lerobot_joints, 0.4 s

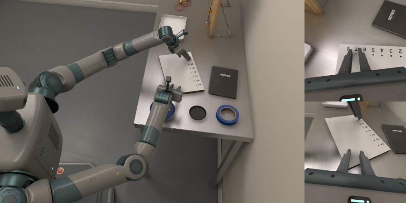R joints 68 -21 -72 56 -126 44 5, 649 451 35, 31 75 -58, 93 -38 0, 30. L joints 46 54 -15 78 43 -83 19, 729 669 50, 54 21 -81, 37 -93 0, 20. Torso joints 573. Camera 514 -460 1155, 1 59 -81, 100 0 1
{"right_j1.pos": 68.1, "right_j2.pos": -21.3, "right_j3.pos": -71.7, "right_j4.pos": 56.1, "right_j5.pos": -126.2, "right_j6.pos": 44.4, "right_j7.pos": 4.9, "right_grip.pos": 23, "left_j1.pos": 45.8, "left_j2.pos": 54.1, "left_j3.pos": -15.5, "left_j4.pos": 78.5, "left_j5.pos": 43.1, "left_j6.pos": -83.0, "left_j7.pos": 18.6, "left_grip.pos": 16, "t1.pos": 572.8}

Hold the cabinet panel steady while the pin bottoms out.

{"right_j1.pos": 69.6, "right_j2.pos": -18.1, "right_j3.pos": -71.0, "right_j4.pos": 63.5, "right_j5.pos": -126.9, "right_j6.pos": 49.0, "right_j7.pos": 9.2, "right_grip.pos": 30, "left_j1.pos": 49.7, "left_j2.pos": 57.1, "left_j3.pos": -14.3, "left_j4.pos": 85.2, "left_j5.pos": 45.9, "left_j6.pos": -92.0, "left_j7.pos": 20.5, "left_grip.pos": 46, "t1.pos": 572.7}
